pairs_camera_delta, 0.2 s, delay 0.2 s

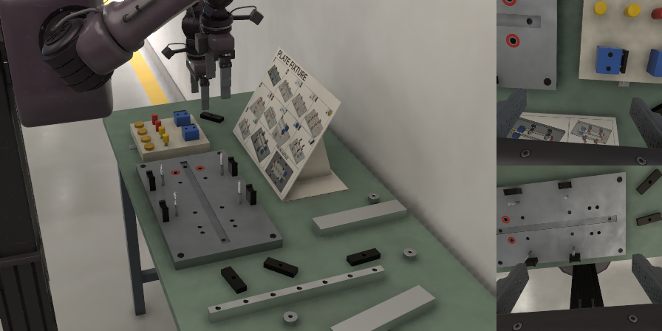R -67 -184 1473, 0 86 50, 31 48 -82, 110. L -137 -194 1879, 0 86 50, -30 -48 82, 110. Base. Camera 963, 0 -86 -50

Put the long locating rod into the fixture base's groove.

R: position x=-3 y=-1 z=-1 rotation rx=+0.0 ry=+0.1 rz=-0.1 | L: position x=-2 y=-1 z=-1 rotation rx=+0.0 ry=+0.0 rz=-0.1 | base forward=+18 left=-7 turn_left=+1.0
